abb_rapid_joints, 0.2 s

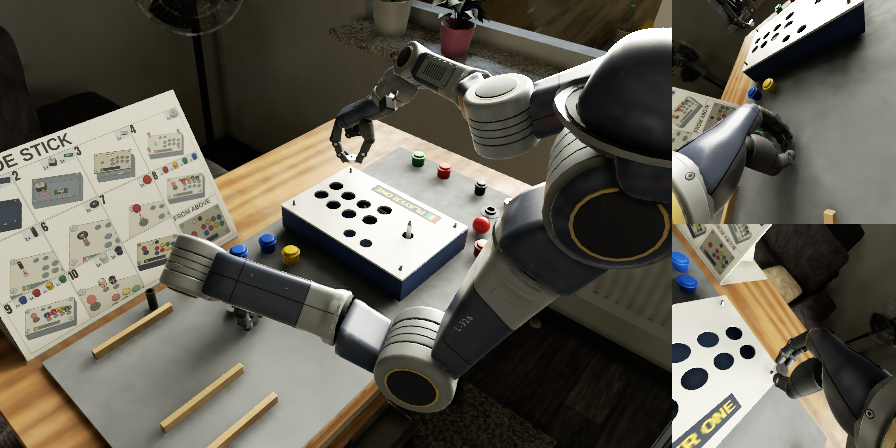R joints -35 68 91 61 -38 -59 -64, 618 -132 103, 0 0 -100, 92 40 0, 15, tips 16 33 124, 24 62 125, 6 64 125, -10 42 56, -22 42 51. L joints 23 27 -1 65 37 -89 -83, 485 260 25, 0 0 -100, -46 89 0, 16, tips 15 -32 123, 24 -62 125, 6 -63 125, -10 -40 64, -21 -39 57. Torso joints 683. Base. Camera -35 630 715, 53 -58 -62, -73 -68 2
T_ROB_R: MoveAbsJ [-35.1,67.5,91.3,61.2,-38.0,-59.3,-64.0], vmax, fine, tool0;
T_ROB_R: g_MoveTo 14.8;
T_ROB_R: Set_thumb [15.5,33.1,123.6];
T_ROB_R: Set_index [23.8,61.7,124.9];
T_ROB_R: Set_middle [5.8,64.0,124.9];
T_ROB_R: Set_ring [-10.5,42.1,56.2];
T_ROB_R: Set_little [-22.0,41.9,51.0];
T_ROB_L: MoveAbsJ [22.7,27.5,-1.2,64.6,36.8,-88.8,-83.4], vmax, fine, tool0;
T_ROB_L: g_MoveTo 15.8;
T_ROB_L: Set_thumb [15.3,-31.8,123.5];
T_ROB_L: Set_index [23.9,-62.1,124.9];
T_ROB_L: Set_middle [6.5,-63.2,124.9];
T_ROB_L: Set_ring [-9.8,-40.1,63.6];
T_ROB_L: Set_little [-21.0,-39.3,57.5];
Set_torso [683.3];
Set_base [0.0,0.0,0.0];

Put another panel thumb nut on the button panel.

T_ROB_R: MoveAbsJ [-35.1,67.2,91.4,61.2,-37.6,-59.1,-64.3], vmax, fine, tool0;
T_ROB_R: g_MoveTo 0.6;
T_ROB_R: Set_thumb [18.7,59.8,111.8];
T_ROB_R: Set_index [21.3,47.7,119.9];
T_ROB_R: Set_middle [5.5,49.2,118.2];
T_ROB_R: Set_ring [-10.7,42.4,56.0];
T_ROB_R: Set_little [-21.3,41.0,51.6];
T_ROB_L: g_MoveTo 0.0;
T_ROB_L: Set_thumb [18.2,-58.9,112.3];
T_ROB_L: Set_index [21.9,-47.9,119.9];
T_ROB_L: Set_middle [5.2,-48.7,118.9];
T_ROB_L: Set_ring [-9.8,-40.2,60.6];
T_ROB_L: Set_little [-20.0,-39.3,55.0];
Set_base [-0.1,0.0,0.0];
